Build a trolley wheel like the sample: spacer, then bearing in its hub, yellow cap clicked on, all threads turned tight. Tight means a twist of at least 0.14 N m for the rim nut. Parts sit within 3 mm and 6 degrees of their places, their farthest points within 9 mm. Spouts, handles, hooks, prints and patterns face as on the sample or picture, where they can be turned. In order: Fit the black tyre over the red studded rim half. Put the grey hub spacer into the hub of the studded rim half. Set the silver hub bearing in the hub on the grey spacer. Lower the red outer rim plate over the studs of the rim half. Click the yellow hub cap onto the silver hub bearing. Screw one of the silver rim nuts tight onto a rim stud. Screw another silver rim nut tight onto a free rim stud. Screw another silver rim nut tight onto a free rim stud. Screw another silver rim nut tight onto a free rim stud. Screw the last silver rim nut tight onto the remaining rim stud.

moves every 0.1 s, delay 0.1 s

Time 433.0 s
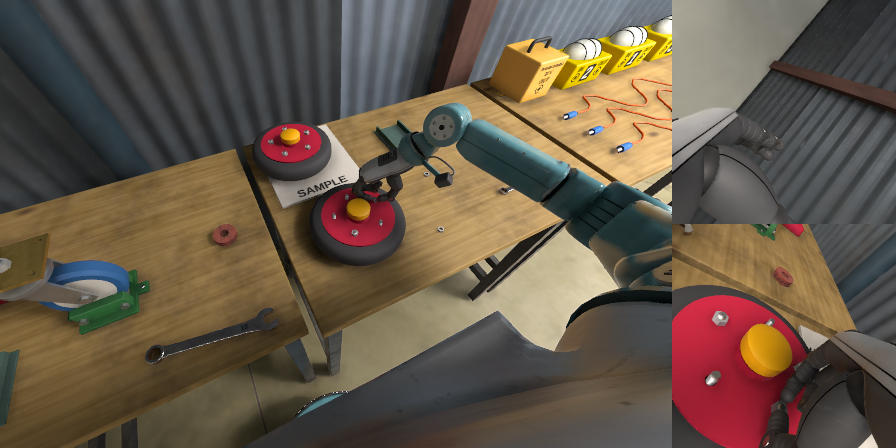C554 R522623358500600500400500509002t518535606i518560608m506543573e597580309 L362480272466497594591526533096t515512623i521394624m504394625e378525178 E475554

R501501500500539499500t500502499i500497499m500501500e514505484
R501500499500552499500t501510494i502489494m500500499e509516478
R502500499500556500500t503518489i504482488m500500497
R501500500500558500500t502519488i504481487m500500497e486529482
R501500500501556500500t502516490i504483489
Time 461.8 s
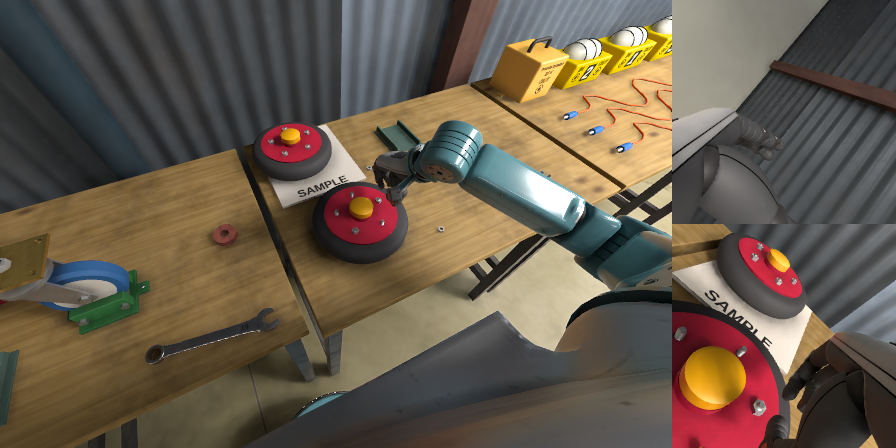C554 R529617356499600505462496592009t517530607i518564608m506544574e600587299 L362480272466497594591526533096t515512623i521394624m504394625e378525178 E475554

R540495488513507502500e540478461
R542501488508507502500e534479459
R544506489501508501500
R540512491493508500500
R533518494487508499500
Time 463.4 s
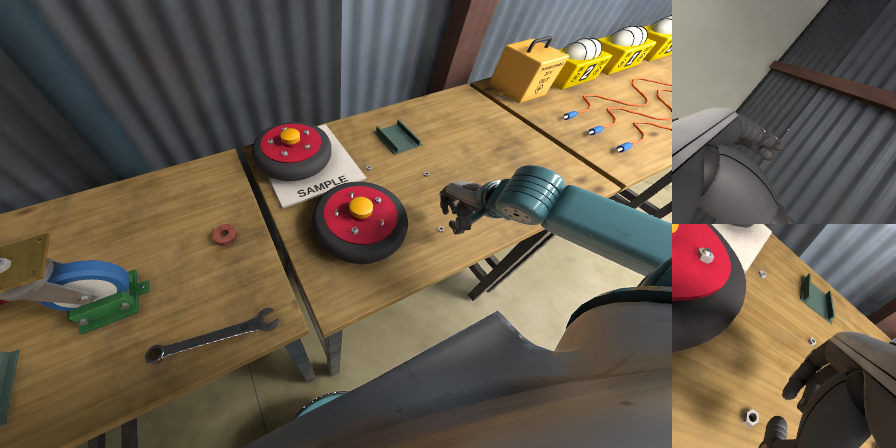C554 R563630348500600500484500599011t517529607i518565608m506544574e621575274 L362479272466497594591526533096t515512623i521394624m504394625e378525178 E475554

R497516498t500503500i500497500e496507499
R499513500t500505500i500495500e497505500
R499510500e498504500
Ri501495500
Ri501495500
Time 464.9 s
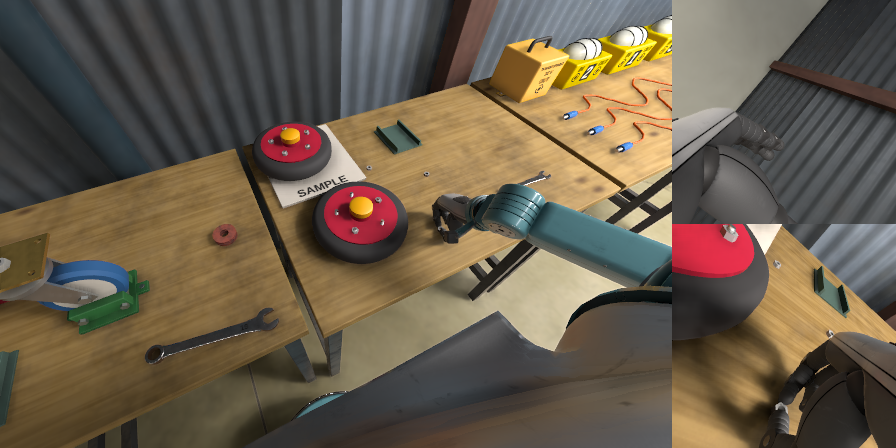C554 R561637347500600500484500599002t518534606i519557608m506544569e619578273 L362479272466497594591526533096t515512623i521394624m504394625e378525178 E475554

R500500500500501500500
R497492502500502500500m500500497
R493481506500504500500
R485469514500505500500
R478464519500507500500m500501498
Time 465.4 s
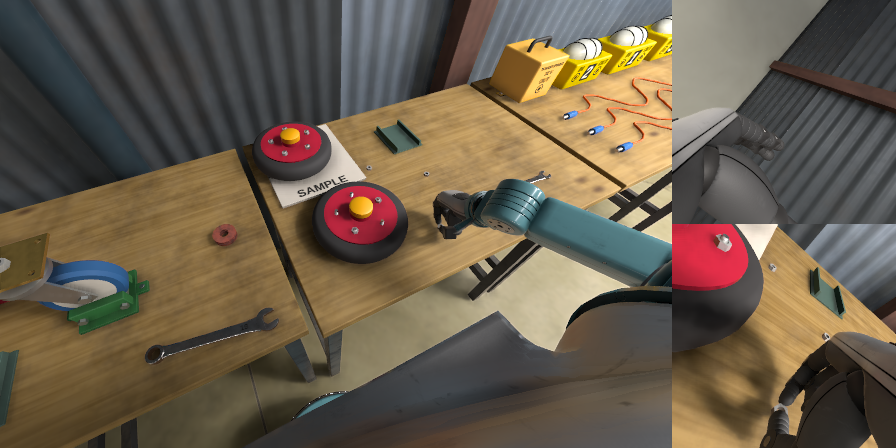C554 R560634348500600500487500599002t518534607i518557608m506544565e618579275 L362479272466497594591526533096t515512623i521394624m504394625e378525178 E475554

R472462521500509500500
R468464519500511500500
R461471513500514500500
R455479506500516500500
R453490493500516500500
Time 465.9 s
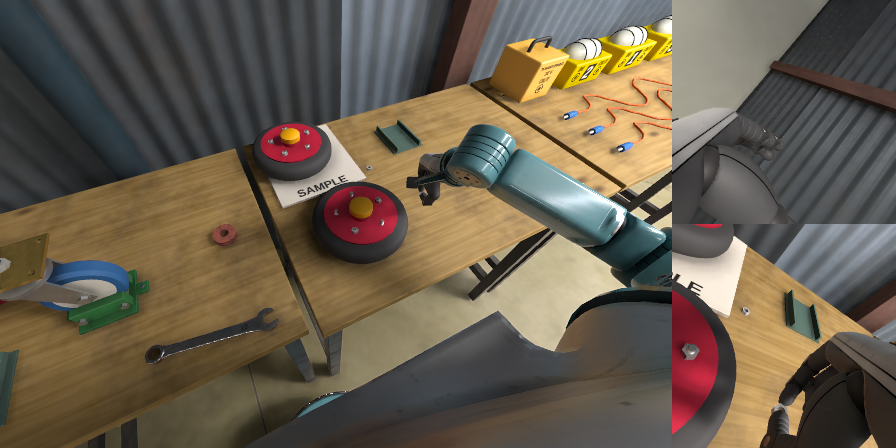C554 R545616357500600500505500600002t518534607i518557608m506545563e605586294 L362479272466497594591526533096t515512623i521394624m504394625e378525178 E475554

R457499480500515500500
R470504473500511500500
R482505472501507500500e489501505
R492506474500504500500e511477518
R498506480500503500500e517468524
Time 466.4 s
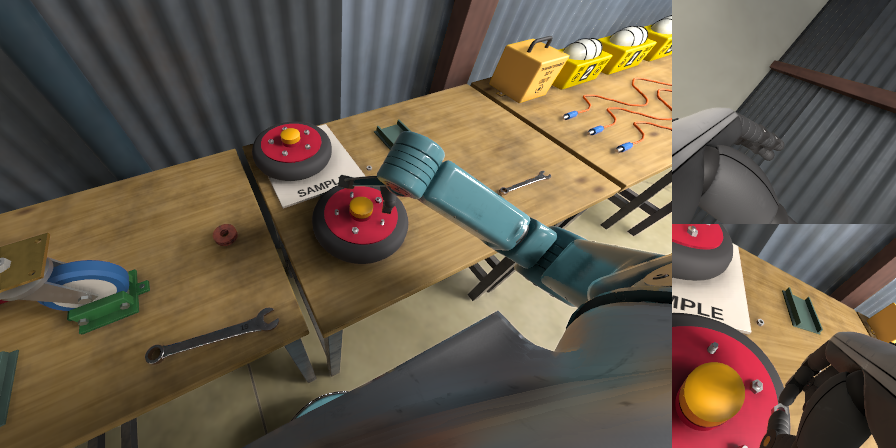C554 R527615347500600500528500596002t518534607i518557608m506545563e584596302 L362479272466497594591526533096t515512623i521394624m504394625e378525178 E475554

R501505487499503500500e512475518
R500502494e505488508
R500500498
hold
hold
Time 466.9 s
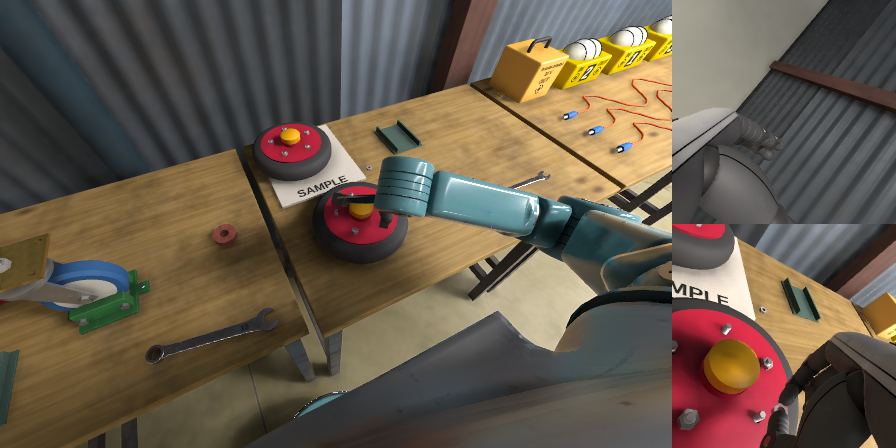C554 R526617341500600500531500595002t518534607i518557608m506545563e589586310 L362480272466497594591526533096t515512623i521394624m504394625e378525178 E475554

R498506502
R495512503
R496512502
R498509501
R500507500
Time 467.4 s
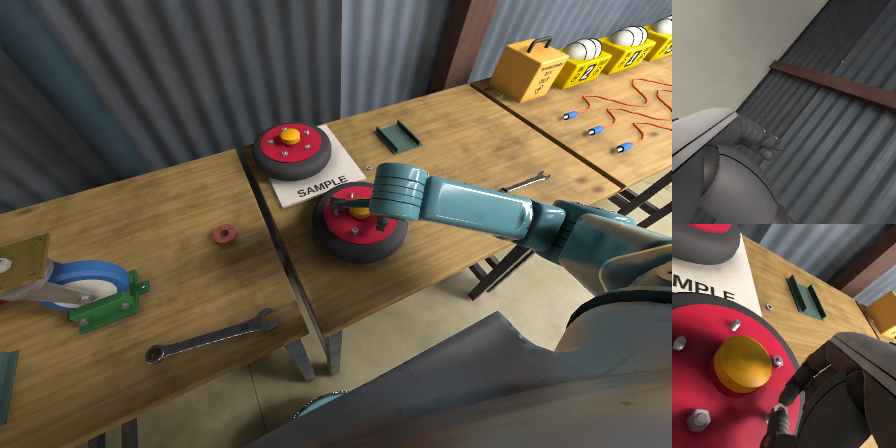C554 R525621342500600500531500595002t518534607i518557608m506545563e588588309 L362480272466497594591526533096t515512623i521394624m504394625e378525178 E475554

R500507500
R500505500
hold
hold
R499501499500508500500t501507496i502493496e494499506
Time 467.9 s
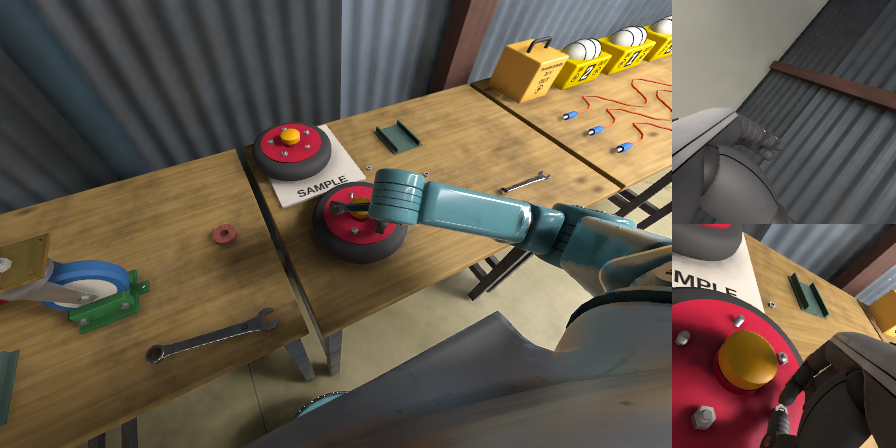C554 R525623342500600500531500595002t518534606i518557608m506545563e588588308 L362480272466497594591526533096t515512623i521394624m504394625e378525178 E475554

R498501499500515500500t501509495i502491495e490479525
R499501499499519500500e489457540
R501501500500520500500t501509495i501490495e487451540
R502501500500520500500t501510495e484459531
R502501500499528500500e476461528
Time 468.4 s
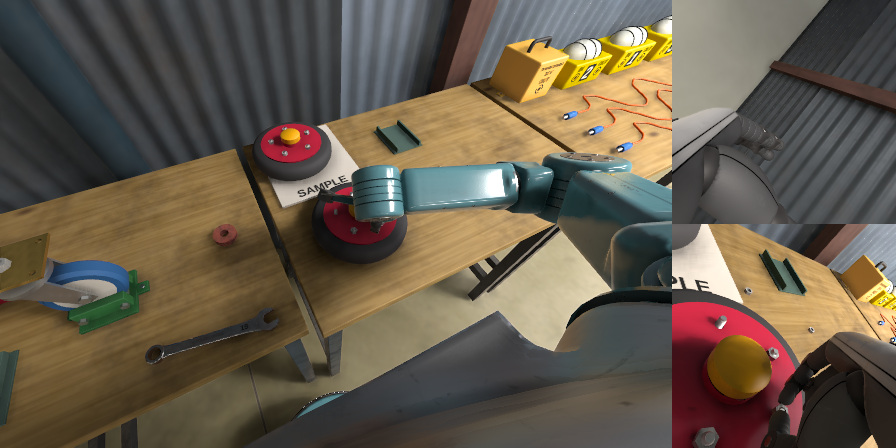C554 R524623342499600501556500583002t517534606i518558608m506545563e584575321 L362479272466497594591526533096t515512623i521394624m504394625e378525178 E475554

R503501500499540499500t501509496e467462526
R502500499500537499500t501504498i501495498e471472518
R502499498500521499500t500500499i500501500
R501499498500493500500t500499500e499484504
R501499499500466500500t499498500i499503500e514476502
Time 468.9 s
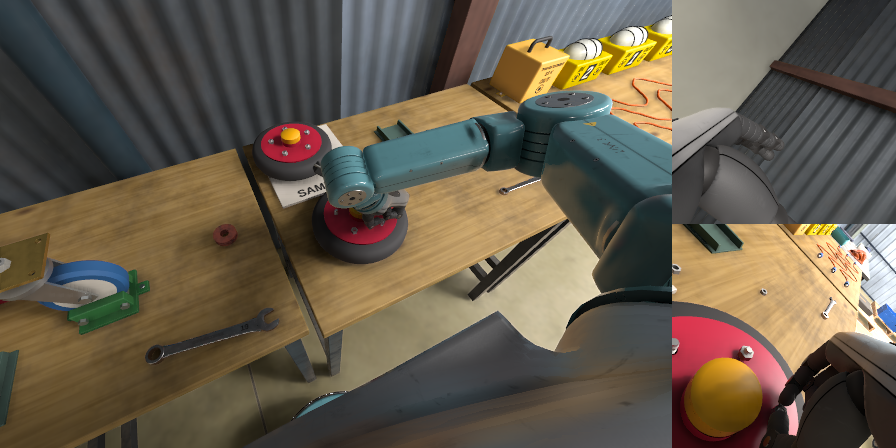C554 R525623341500600500587500549003t518534606i518557608m506545563e572560331 L362479272466497594591526533096t515512623i521394624m504394625e378525178 E475554

R500499501500449500500t499497500i499503500
R500500501499444500500
R500500501499443500500t501500500i500503500m500499505
R500500501500443501500t501500500i500499500m500499509
R500499501501456501500t501505500i501497500m500499511
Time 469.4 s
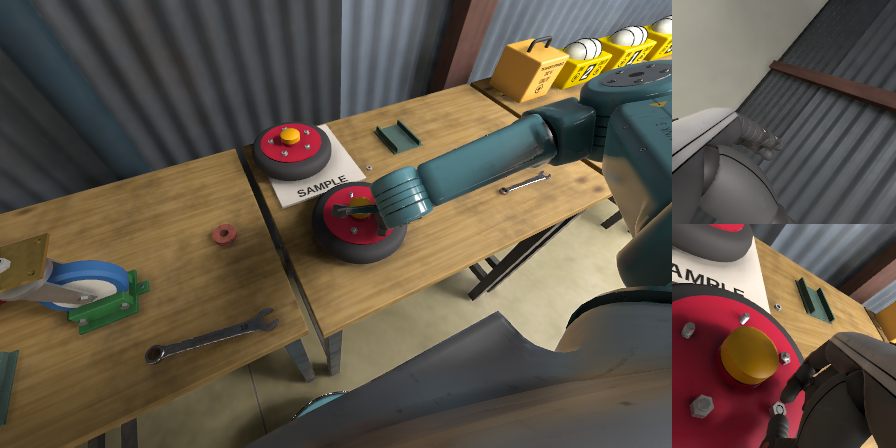C554 R525623342501600499515501599007t517531606i518561608m506544565e586551328 L362479272466497594591526533096t515512623i521394624m504394625e378525178 E475554

R500499501501477501500t500505500m500500507
R499499501500507500500i500497500
R500500500499535500500t500499500e468508517
R499500500500552500500t501505496i501493496m500500499
R499500499501558500500t502513492i503486491m500500497e452516520
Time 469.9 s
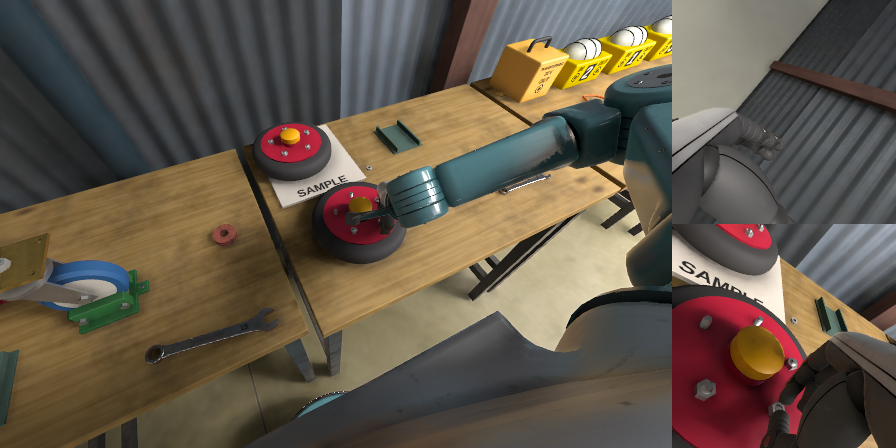C554 R525623342500600499516501599002t517534607i518558608m506544574e592550325 L362479272466497594591526533096t515512623i521394624m504394625e378525178 E475554

R500500499501558500500t503519488i504482487
R499500499500558500500t502517491i503485490e462515509
R498499499500545499500t500508496i502493496e471506507
R498499500500524499500t499500500i500501500m500500502
R499500501501494500500t498498500i499501500e498489503
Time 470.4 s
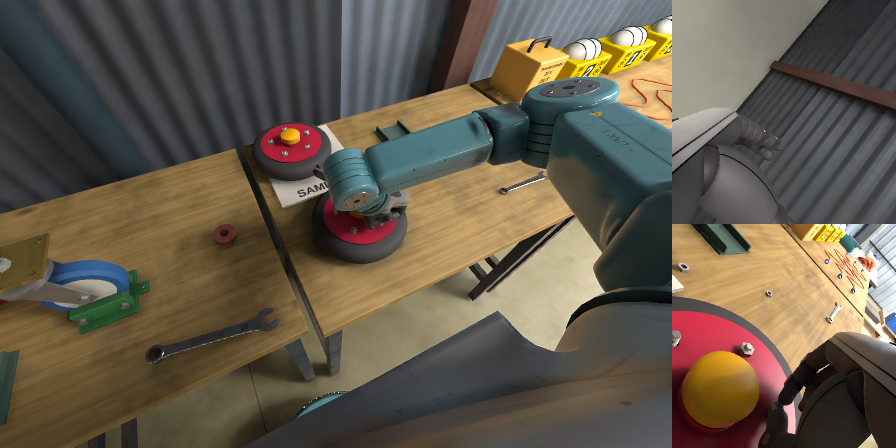C554 R525623341500600500587500550001t519534606i519557608m506544571e572557332 L362479272466497594591526533096t515512623i521394624m504394625e378525178 E475554

R500500502500466500500t499497500i499502500
R501499501500449500500t500496500i499503500e527480495
R501500501500444500500t500498500i499504500
R500500501500444500500m500500501
R500500501500444500500i500499500
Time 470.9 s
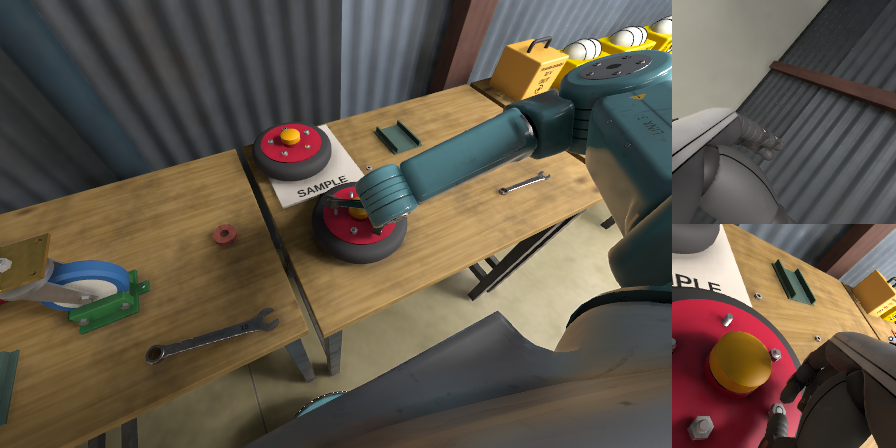C554 R525623342500600500534500594006t518531606i518561608m506544573e581550330 L362480272466497594591526533096t515512623i521394624m504394625e378525178 E475554

R500499501500457500500t500505500i501496500
R500500500500477500500
R500500500500507501500
R500501500500535501500t500499500i500499499e471508516
R500501500500552500500t501505497i501493496m500500499
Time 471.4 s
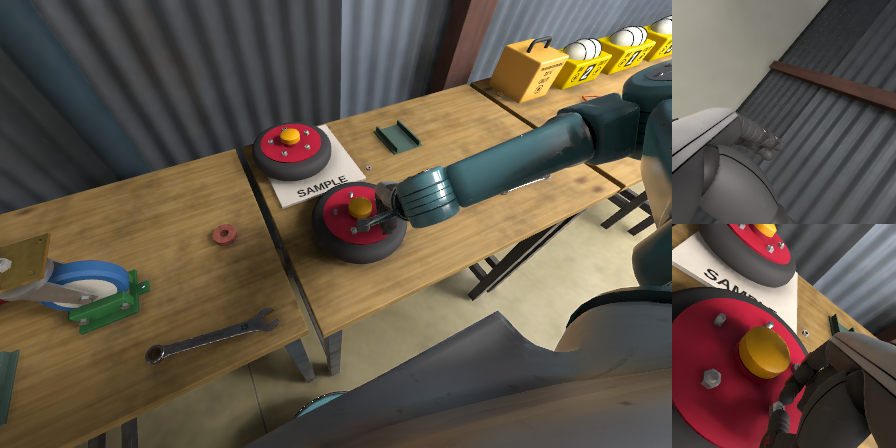C554 R525623342500600500498500600001t518535607i519559608m506544574e594547324 L362480272466497594591526533096t515512623i521394624m504394625e378525178 E475554

R500500499500557499500t502513492i503486491m500500497e452514520
R500499499500558500500t503520487i504481487
R499499499500558500500t502518489i504483489
R499499499500544499500t500509495i502492495
R499499500500523499500t499500500i500501500m500500502
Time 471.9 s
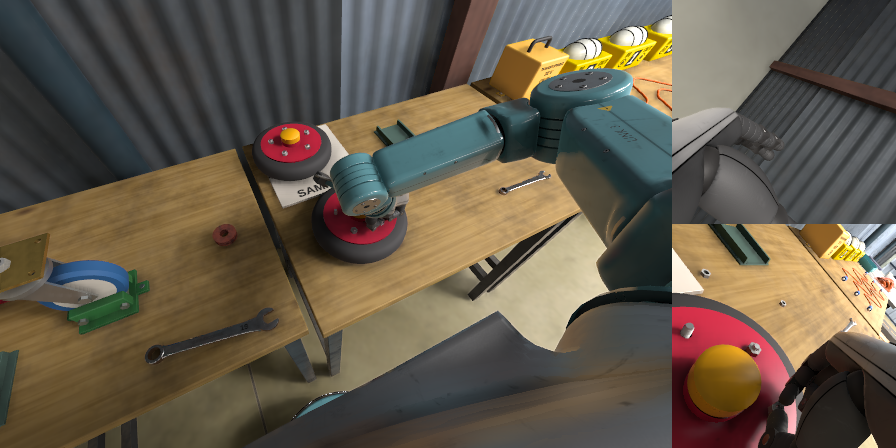C554 R525623341499600500582501557001t519534607i518557608m507544571e574554332 L362479272466497594591526533096t515512623i521394624m504394625e378525178 E475554

R499500501500494500500t499498500i500502500e501495501
R500500502501466500500t499497500i499503500
R501500501500449500500t500497500
R501500500500444500500t500499500i500503500e538483490
R500500501500443500500i500502500m500500501
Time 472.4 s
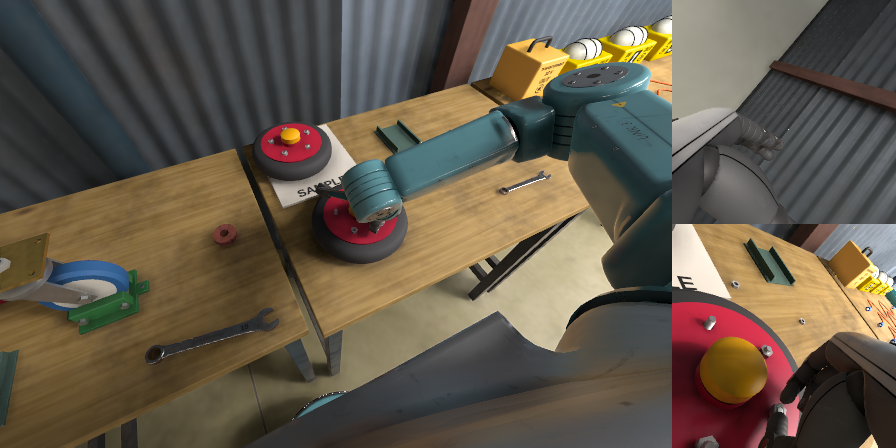C554 R525623341500600500553500585005t518532606i518560608m507544573e577553331 L362479272466497594591526533096t515512623i521394624m504394625e378525178 E475554

R500500501500443500500i500499500
R500499500500457500500t500503500
R500499500500478501500t500506497i501494497m500500499e519491489
R500500501500507501500t499503500i500497500m500500501
R500501500499535500500t500503498i501496498m499500500
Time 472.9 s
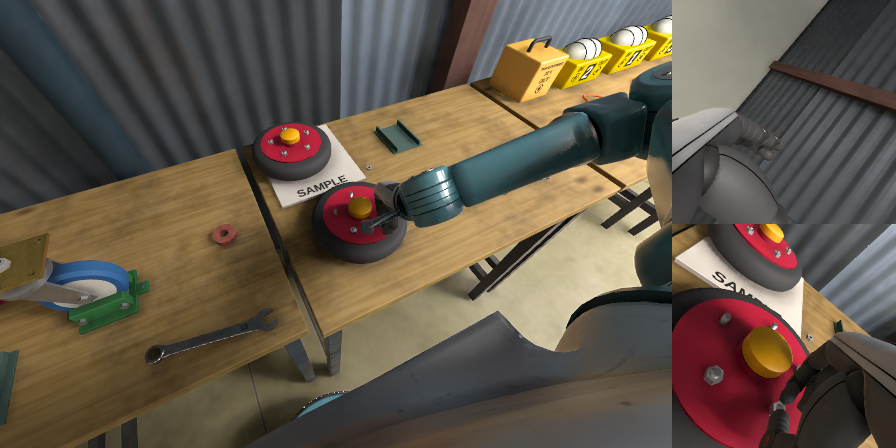C554 R525623342500600500487500599000t518536605i519558607m507544573e596546323 L362479272466497594591526533096t515512623i521394624m504394625e378525178 E475554

R500501499499552500500t501510495i502490495m500500498
R500501499500557500500t500500501i500500501m500500501e453516519
R500500499501558499500t501504498i501494498m500500499
R500499498500558499500t500495503i499506503m500500502
R500500498500544499500t499492502i498510502e475513504
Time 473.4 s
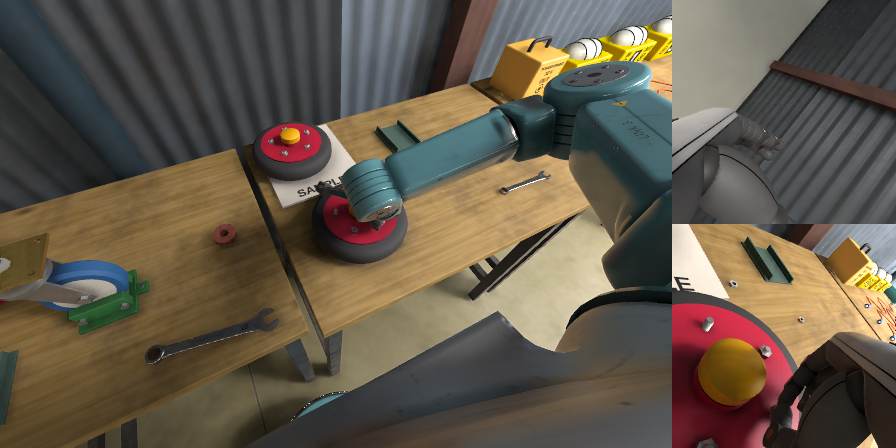C554 R525623341499600500570500571000t518540604i520553606m506543573e577552331 L362479272466497594591526533096t515512623i521394624m504394625e378525178 E475554

R500500499500522499500t499492502i498510502
R500500500500493499500
R500501501500465500500t500497501i500501500
R501500501500448500500e530484494
R501500500500443500500
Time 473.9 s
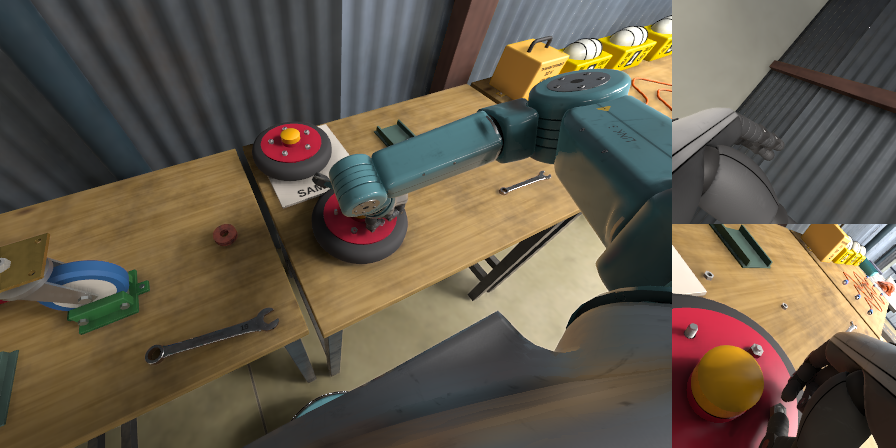C554 R525623341500600500569500572006t517532606i518563608m506543575e574555332 L362479272466497594591526533096t515512623i521394624m504394625e378525178 E475554

R500499501500443500500
R500500501499444500500t500501500e549484479
R500500501500457501500t500504500i500497500
R500500500500478501500t501506497i501494497m500500498
R499500500500507501500t500502500i500498500m499500500
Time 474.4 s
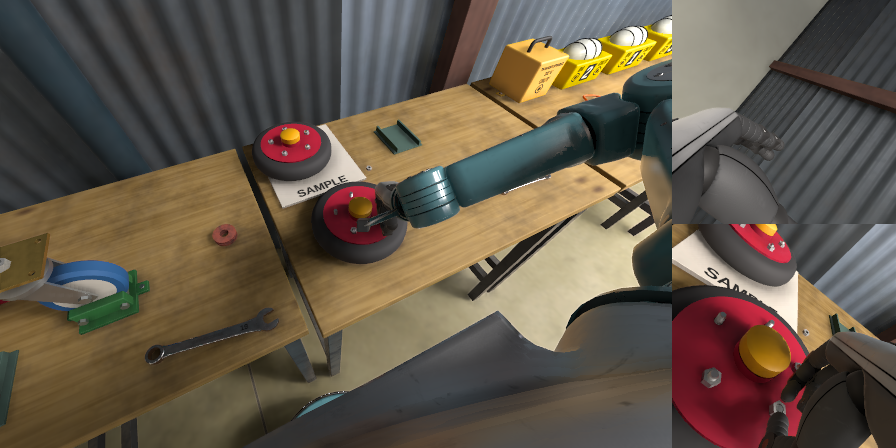C554 R525623342500600500487500599004t518533607i518561608m506543574e594547324 L362479272466497594591526533096t515512623i521394624m504394625e378525178 E475554

R500500500500535500500t500502499i500497499m500500499e469507517
R500500500500552500500t501510495i502491496m500500498
R500500499500557500500t501508496i502492496m500500497e452515519
R500500499500558500500t502510495i502491496m500500497
R500500500500558499500t501508496i500495498m500500498
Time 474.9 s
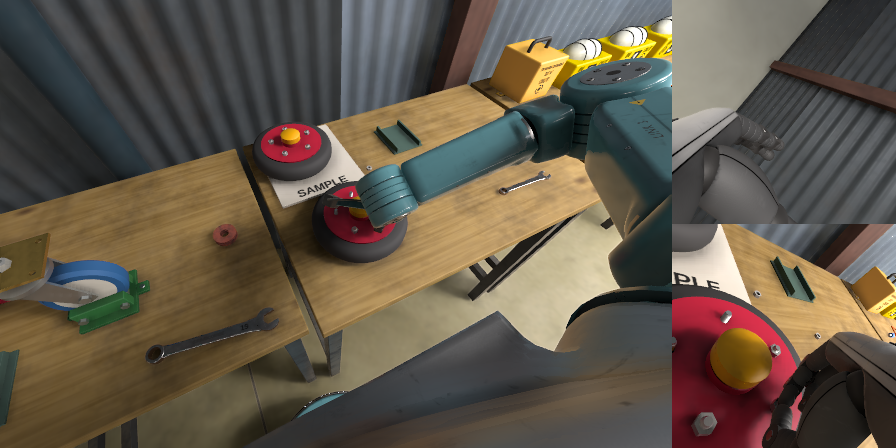C554 R525623341499600500554501584000t518540603i520552604m506543571e582551330 L362479272466497594591526533096t515512623i521394624m504394625e378525178 E475554

R499500499500544499500t500504498i500497499e473512505
R499500498500522499500t500498501i499503502m500500501
R500499500500493500500t500492503i499508503m500500502
R501500501500466500500t499491504i498510503
R501500502500449500500t499493502m500500502
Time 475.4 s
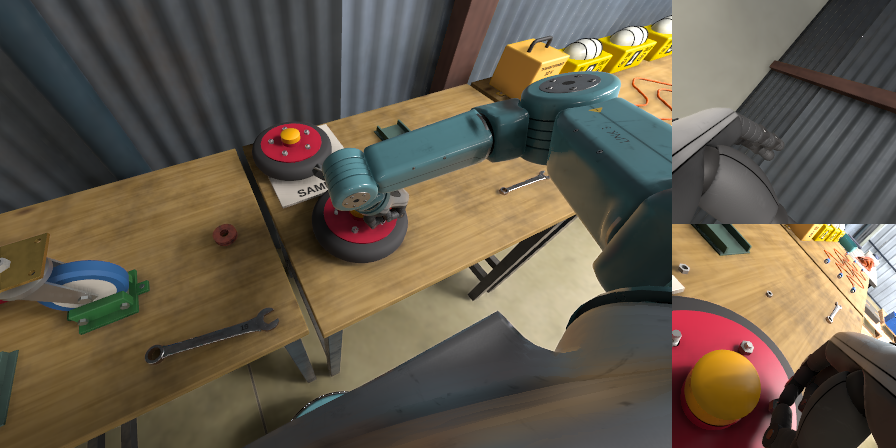C554 R525623341500600500581500558000t518537605i519556606m506543571e572555332 L362479272466497594591526533096t515512623i521394624m504394625e378525178 E475554

R501500501500443500500i499506502m500500502e537481490
R500501501500443500500m500500502
R499500501500443500500i500501500
R500500500500457500500i500499500
R500499500500479501500
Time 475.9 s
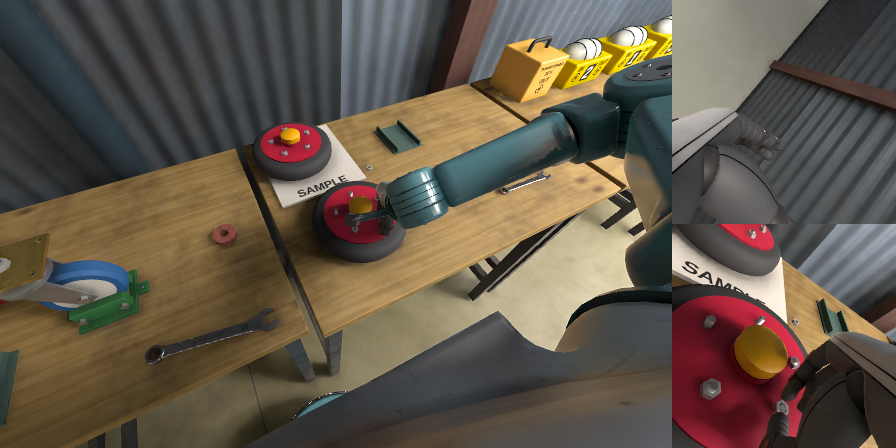C554 R525623342501600500497500600006t517532606i518564608m506543574e591548326 L362479272466497594591526533096t515512623i521394624m504394625e378525178 E475554

Ri500499500
R500500501500500500500
hold
R500500500500502500500
R500500501500507500500
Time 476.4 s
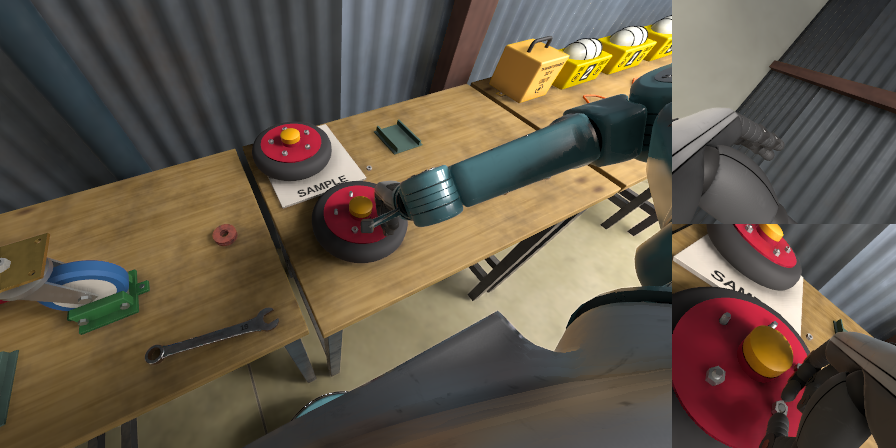C554 R525623342500600500487500599006t517532606i518563608m506543574e596547323 L362479272466497594591526533096t515512623i521394624m504394625e378525178 E475554

R500500502500511500500e489501506
R500500501500514500500
R500500500500513500500t500503500i500496500
Rt500505500i500495500
R500500500500506500500t500504500
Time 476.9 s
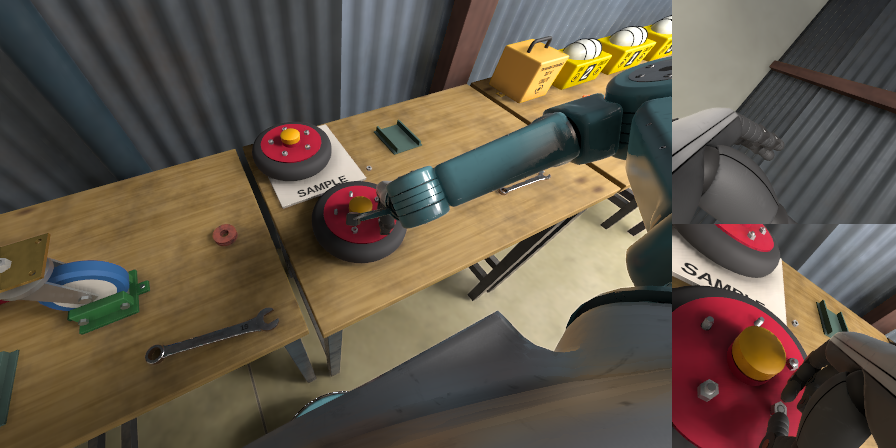C554 R525623342500600500506500600004t517533606i518561608m506543574e591548326 L362480272466497594591526533096t515512623i521394624m504394625e378525178 E475554

R500500500500520500500t501502499i501497498e482503509
R500500500500536500500t501509495i502491494m500500498
R499500499500544500500t503517489i504484489m500500497
R499500499500547500500t503521487i504481487m500500497e465513511
R499500499500547500500t503520487m500500497
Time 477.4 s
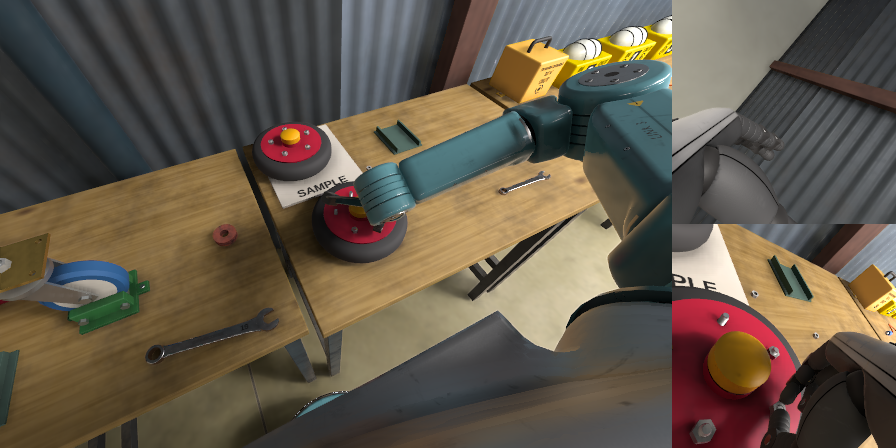C554 R525623342499600500554501584001t518536606i518559608m506543572e581552330 L362480272466497594591526533096t515512623i521394624m504394625e378525178 E475554

R499500499500543499500t502515492i503486492
R500500499500528499500t501504498i501496498m500500501
R500500500500507500500t500499500i500501500
R500501500500478500500t500498500i500502500e510492499
R501501501500455500500t500497500i500503500
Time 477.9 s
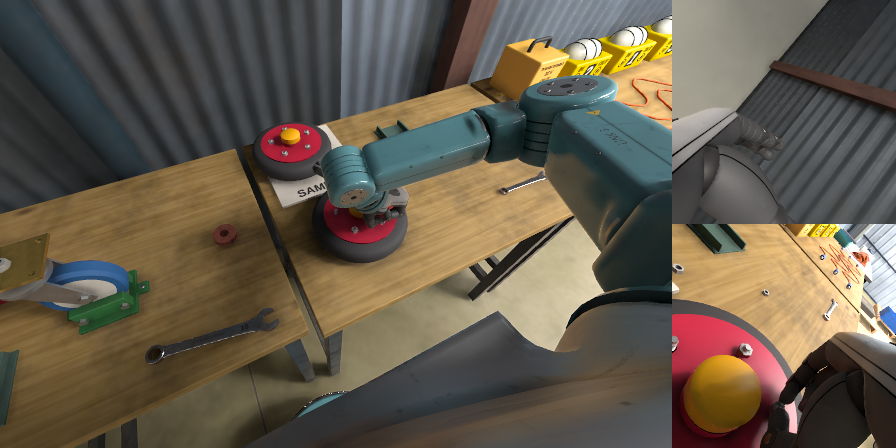C554 R525623342500600500585500553001t518535607i518559608m506543571e571556332 L362479272466497594591526533096t515512623i521394624m504394625e378525178 E475554

R501500501500445500500m500500501e535481493
R500500501500443500500m500500502
R500499501500443501500t500499500
R500499501500448501500t500503500i500496500m500500502e547486477
R500499500500467500500t500503498i500497498
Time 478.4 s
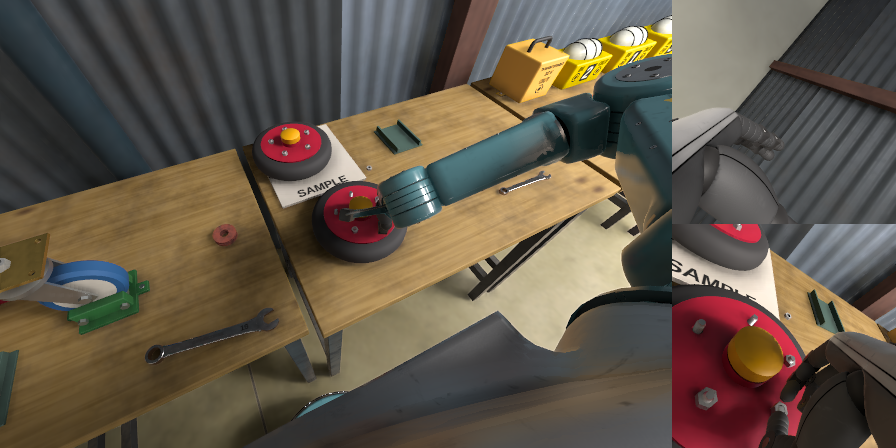C554 R525623342500600500505500600005t518533607i518562608m506543573e589549327 L362479272466497594591526533096t515512623i521394624m504394625e378525178 E475554

R500500500500491500500t501511495i502490495m500500498
R500501500500522500500t500500499i500498499m500501500
R500501499500545501500t500506497i501491496m500500499e462511520
R500500499500555500500t501511494i502488494m500500497
R500500499500558499500t502516491i503485491
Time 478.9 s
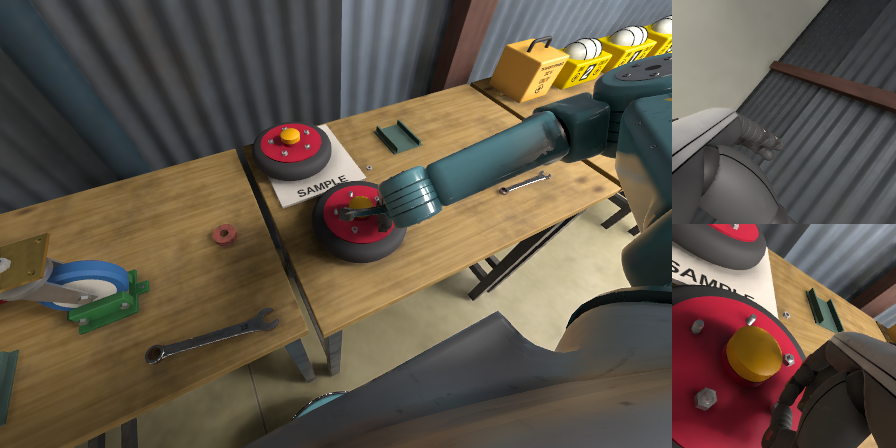C554 R525623342499600500525500597000t518539603i519553605m507544573e589548327 L362479272466497594591526533096t515512623i521394624m504394625e378525178 E475554

R500500499500558499500t500496503i499505504m500500502e459517511
R499500498500553499500t499493503i498509503m500500502
R499499498500534499500t499491503i498510503
R500500499500509499500t500492502i499508502m500500502
R501501501500478500500i499505501
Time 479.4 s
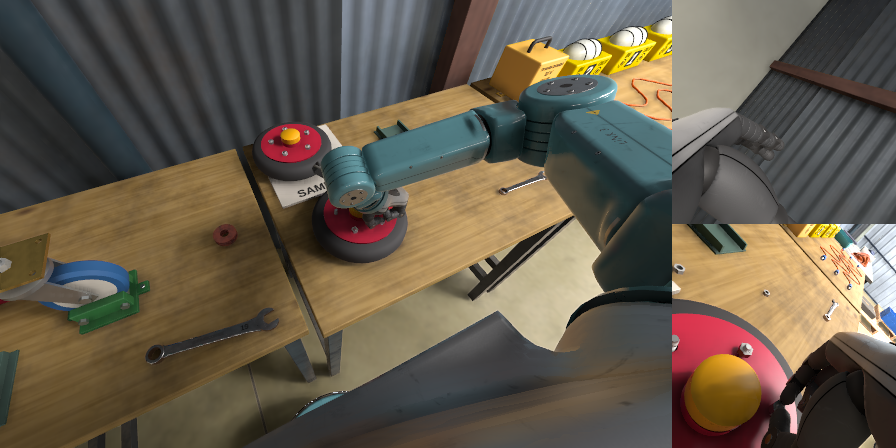C554 R525623342500600500587500549002t517534606i518560607m507543573e571556332 L362480272466497594591526533096t515512623i521394624m504394625e378525178 E475554

R501501501500456500500e524485497
R501500501500445500500i500501500
R500500501500443500500
R500500501500443501500i500499500e548483481
R500499501500448501500t499504500i500496500
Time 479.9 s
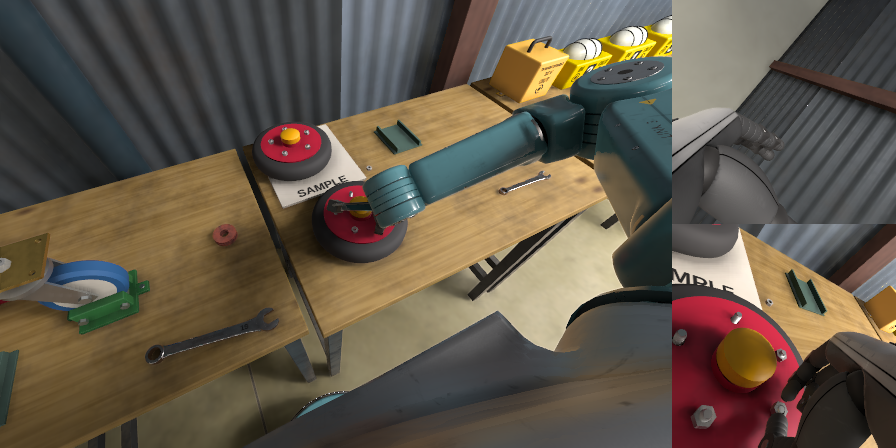C554 R525623342501600500524500597007t518531607i518563608m507543575e584550329 L362479272466497594591526533096t515512623i521394624m504394625e378525178 E475554

R500499500500467501500t500505500i501495500
R500500500500491500500t500503499i500497499m500500499
R500501500500522500500t501509495i502492495m500500497
R500501500500545500500t500501500i500499500m499500500e461509521
R499500499500555500500t501505497i502492497m500500499
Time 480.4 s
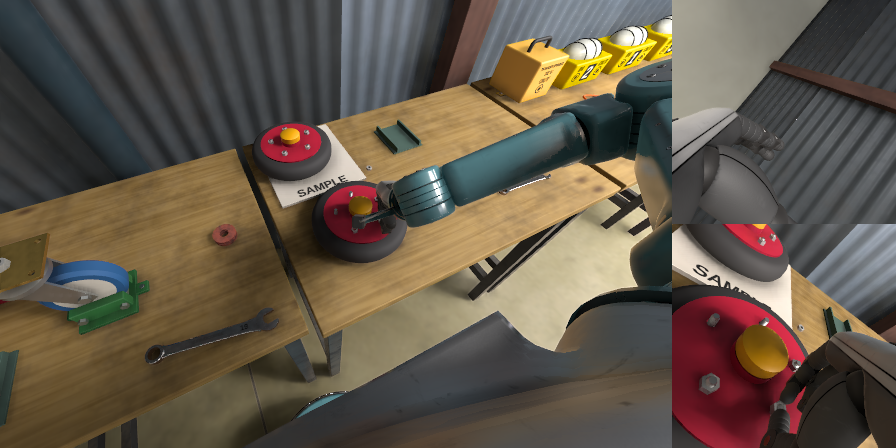C554 R525623342500600500506500600001t517535606i519559607m507543573e593547325 L362479272466497594591526533096t515512623i521394624m504394625e378525178 E475554

R499500499500558500500t502513492i502485491m500500497
R499500498500558500500t503519487i504480486e459518511
R498500498500553499500t502514492i502486491m500500498
R498499499500534499500t500504498i499495497m500500502
R500500499500510499500t500499500i500501500m500500503
